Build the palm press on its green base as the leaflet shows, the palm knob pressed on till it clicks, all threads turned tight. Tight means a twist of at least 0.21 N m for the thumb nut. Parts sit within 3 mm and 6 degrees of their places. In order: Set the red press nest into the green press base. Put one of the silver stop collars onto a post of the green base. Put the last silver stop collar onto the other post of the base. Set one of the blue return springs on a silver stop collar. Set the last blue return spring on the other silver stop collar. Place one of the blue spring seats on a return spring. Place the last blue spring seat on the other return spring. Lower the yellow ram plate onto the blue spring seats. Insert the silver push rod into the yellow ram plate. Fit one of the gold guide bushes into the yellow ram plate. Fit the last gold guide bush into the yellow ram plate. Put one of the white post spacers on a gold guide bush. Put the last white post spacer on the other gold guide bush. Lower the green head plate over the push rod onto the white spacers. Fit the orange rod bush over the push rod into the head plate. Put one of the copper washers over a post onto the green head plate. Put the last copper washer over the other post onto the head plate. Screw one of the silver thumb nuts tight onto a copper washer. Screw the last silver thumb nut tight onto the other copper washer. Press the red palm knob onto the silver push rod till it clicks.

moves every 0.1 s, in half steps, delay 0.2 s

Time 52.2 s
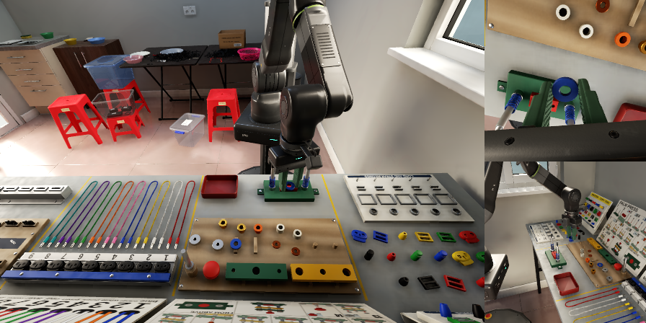C540 R527605352500600499405499469029e531482416

R562474574
R558490569
R539510547
R517522523
R504520507
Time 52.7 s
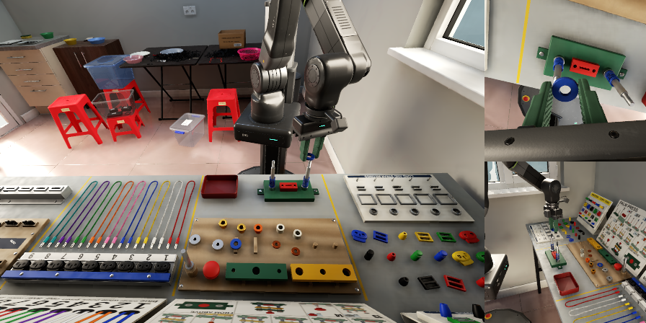C540 R543598371499600499405499469029e536473435

hold
hold
hold
R500516500
R500534500
R500546500
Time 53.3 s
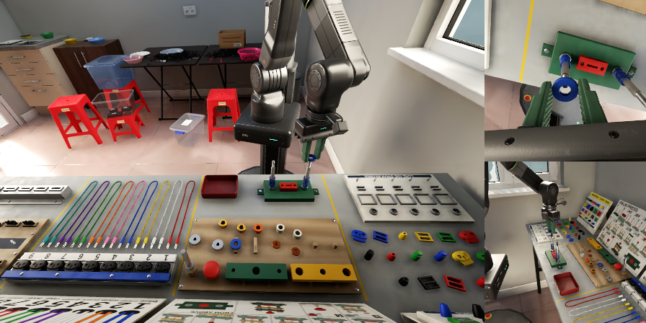C540 R545601373500600500405500469029e537474434

R498548502
R498550502
R500550500500500498500
R500542500
R500530500
